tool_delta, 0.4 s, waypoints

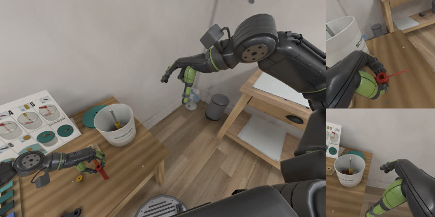R 37 227 313, -38 92 -10, -51 -12 85, 96, tips 15 -12 123, 24 105 124, 6 106 125, -10 40 66, -22 39 59. L -290 553 171, 33 93 -16, -63 10 -77, 21, tips 15 -27 124, 24 -63 125, 6 -63 125, -10 -42 57, -22 -41 52. Base. Camera 623, 0 71 70, 100 0 0

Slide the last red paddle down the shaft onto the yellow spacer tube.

R500500500t500500500i499500500r500500500l500500500 L502494486503499494485t501484496i499507498m500509497r500499499l500499499 B500500500
